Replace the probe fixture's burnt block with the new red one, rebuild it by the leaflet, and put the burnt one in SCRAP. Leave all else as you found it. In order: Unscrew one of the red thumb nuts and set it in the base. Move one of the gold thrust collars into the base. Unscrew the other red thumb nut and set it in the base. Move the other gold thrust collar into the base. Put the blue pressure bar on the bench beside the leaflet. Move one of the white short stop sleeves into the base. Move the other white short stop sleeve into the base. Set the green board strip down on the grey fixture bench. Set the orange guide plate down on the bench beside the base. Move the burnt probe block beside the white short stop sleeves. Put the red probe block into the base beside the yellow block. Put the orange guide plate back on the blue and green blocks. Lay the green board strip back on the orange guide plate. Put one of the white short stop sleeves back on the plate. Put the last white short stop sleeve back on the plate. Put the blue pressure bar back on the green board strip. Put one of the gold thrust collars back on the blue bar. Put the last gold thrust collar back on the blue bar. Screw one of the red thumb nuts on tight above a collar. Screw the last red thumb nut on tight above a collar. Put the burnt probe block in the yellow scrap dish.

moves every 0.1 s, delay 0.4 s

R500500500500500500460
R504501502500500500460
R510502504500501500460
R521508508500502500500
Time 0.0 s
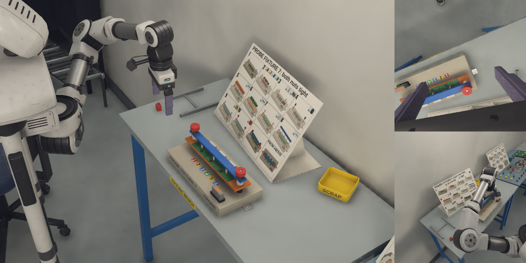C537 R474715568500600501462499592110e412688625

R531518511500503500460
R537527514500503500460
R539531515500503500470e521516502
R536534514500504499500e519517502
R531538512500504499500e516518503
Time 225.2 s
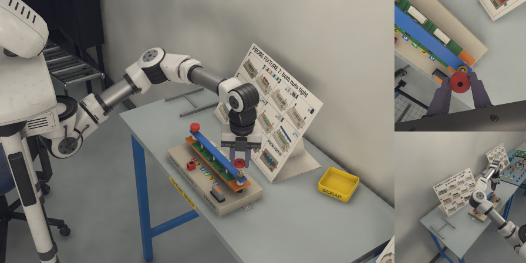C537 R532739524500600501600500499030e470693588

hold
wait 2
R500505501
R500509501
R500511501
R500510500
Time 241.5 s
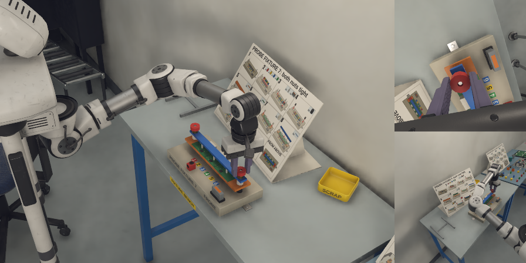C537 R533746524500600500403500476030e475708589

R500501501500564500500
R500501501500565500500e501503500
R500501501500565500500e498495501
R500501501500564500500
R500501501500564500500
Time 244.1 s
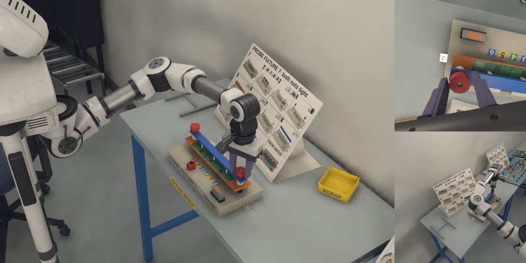C537 R533746524500600501411499546038e473702589

R500501500500436500500e501503501
R500500500500436500500e501502500
R500500500500436500500
R500500500500435500500e500501501
R500500499500435500500
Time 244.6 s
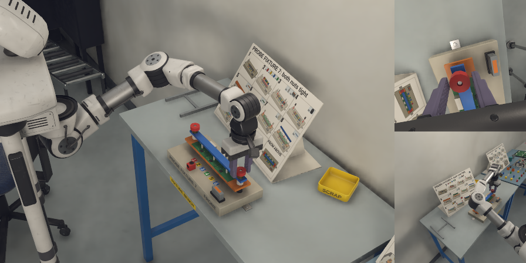C537 R533746524499600501419500441038e471697588

R500501500500436500500e500502501
R500501501500436500500e500501501
R500500500500436500500
R500500500500436500500e501501500
R500500500500436500500e501502500
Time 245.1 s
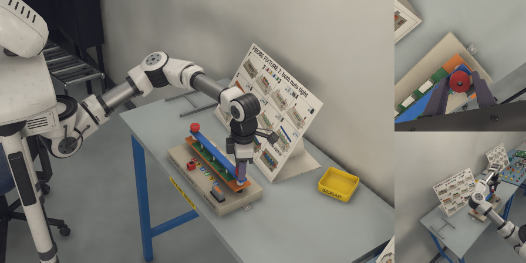C537 R533747524499600500518500402038e471697588

R500500500500436500500
R500500500500436500500
R500499500500440500462
R500500500500460500500
hold
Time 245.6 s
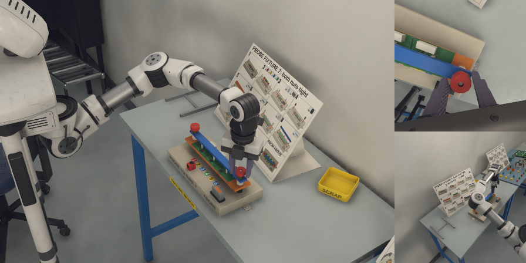C537 R533747524500600500596500471038e471698589

hold
hold
hold
hold
hold
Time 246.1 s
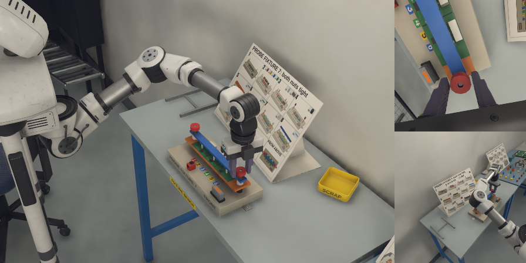C537 R533747524500600501592500539031e469692587

R500500500500524500500
R500500500500549500500
R500500500500563500500
R499500500500564500500
R499500500500564500500
R499500500500564500500e506516502
R499500500500564500500
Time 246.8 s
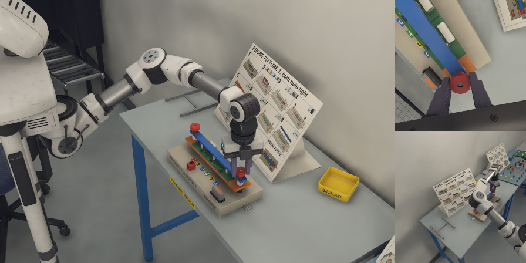C537 R533747524500600500600500508030e470694588

R499500500500564500500
R499500500500564500500
R499500500500564500500
R498500500501564500500
R498500500500564500500
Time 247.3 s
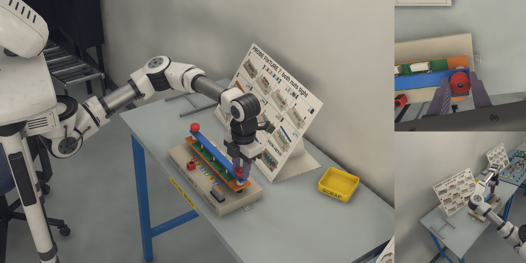C537 R533747524500600500552500415030e473702589

R498500501500564500500
R499500501500564500500e499499501
R499500501500564500500
R499500501500564499500
R499500501500564499500e499500502
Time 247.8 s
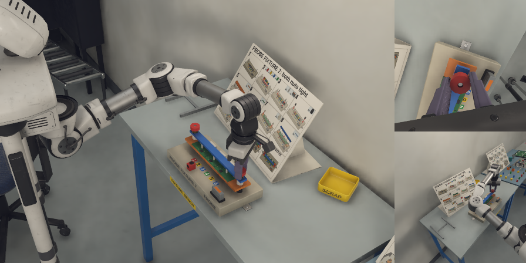C537 R533747524499600500447500415030e475707589

R499500501500564499500e498495501
R499500501500563500500
R499500501500563500500
R500500501500564499500e498497502
R500500501500564500500
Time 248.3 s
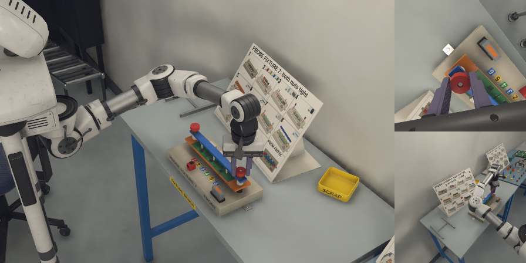C537 R533747524499600500400499509030e475708589

R500500501500564500500
R500500501500564500500
R500501500500564500500
R500501500500560500510
R500500500500540500508
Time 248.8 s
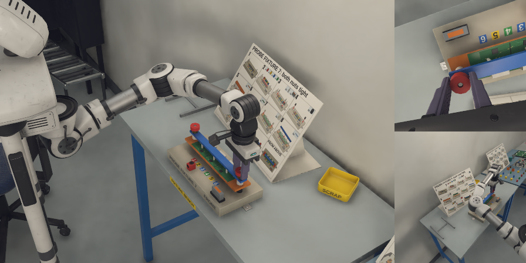C537 R533747524500600501463499593030e475707589

hold
hold
hold
hold
hold
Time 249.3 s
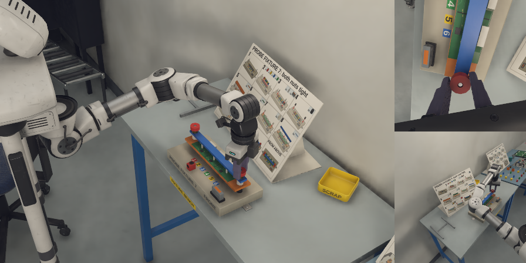C537 R533747524500600501557500582034e476711589

hold
R500500500500478500500
R500500500500455500500
R500500500500442500500
R500500500499441500500
R500500500500441500500
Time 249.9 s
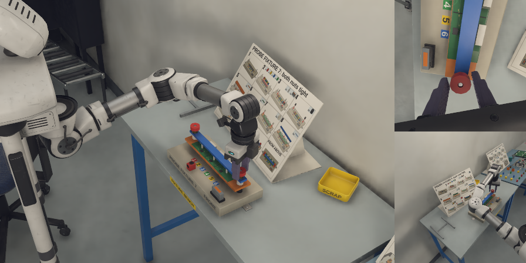C537 R533747524500600501559500581038e476711589

R500500501500441500500
R500500500500441500500
R500500501500441500500
R500499500500441500500
R500500500500441500500
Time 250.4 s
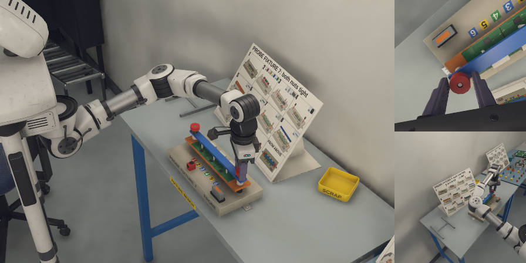C537 R533747524500600501474499596038e475708589

R500500500500441500500
R500500500499441500500
R500500500500441499500e494484499
R500500500500441500500
R500500499500442500500e499497499
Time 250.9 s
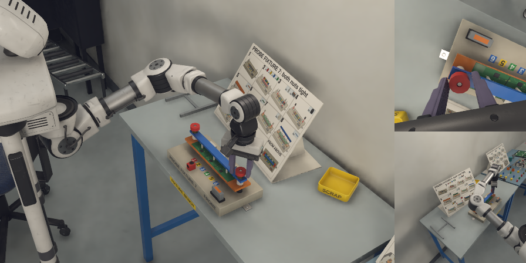C537 R533747524499600501404499528038e473703589

R500500500499442500500
R500500500500441500500e501504501
R500499500500444500462e501503501
R500500499500464500500
R500501500500485500500
